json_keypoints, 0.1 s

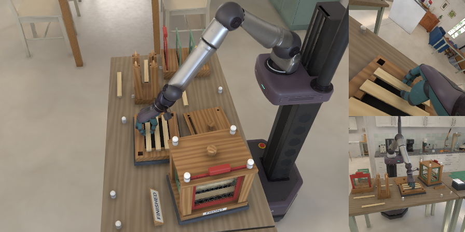R 666 162 881, -1 3 -100, 100 -3 -1, 16, tips 15 31 124, 24 61 125, 7 62 124, -10 43 56, -22 41 51. Base. Camera 643 1077 1915, -7 -69 -72, -99 10 0
{"arm": {"points": [666.8, 159.0, 1001.4, 648.1, 162.9, 881.5, 683.8, 162.0, 881.3], "thumb": [15.1, 30.5, 124.1], "index": [23.8, 60.9, 125.4], "middle": [7.0, 61.5, 124.4], "ring": [-10.2, 42.9, 56.0], "little": [-21.9, 41.5, 50.6]}, "base": [0.0, 0.0, 0.000]}

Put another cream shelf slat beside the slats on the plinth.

{"arm": {"points": [666.0, 159.0, 1001.6, 654.6, 162.6, 881.7, 675.8, 162.1, 881.5], "thumb": [19.3, 56.8, 113.5], "index": [21.7, 46.9, 120.3], "middle": [5.8, 50.0, 119.1], "ring": [-10.5, 42.4, 55.8], "little": [-21.2, 40.7, 51.1]}, "base": [0.0, -0.1, 0.000]}
